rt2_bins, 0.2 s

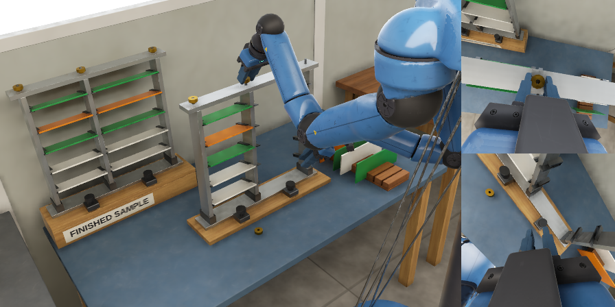R 414 -233 202, 59 -3 -81, 47 -79 38, 20. L 596 -196 501, 49 -29 -82, -50 -87 0, 28. Base. Camera 19 1063 1074, 39 -76 -52, -90 -42 -7

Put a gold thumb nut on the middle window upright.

0 128 128 128 128 128 128 200 128 128 124 128 128 128 255 128 128 128
